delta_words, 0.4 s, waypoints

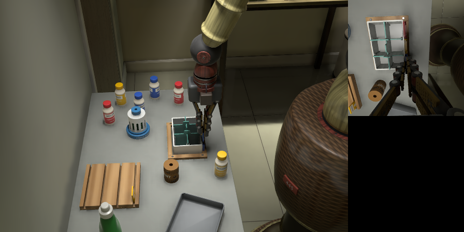R 72 819 871, 0 100 0, 100 0 5, 3. Base. Camera 914, -1 66 75, 100 2 0

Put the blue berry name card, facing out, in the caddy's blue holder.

R right 1 down 2 near 1 tipaway 0 close 3 B500500500
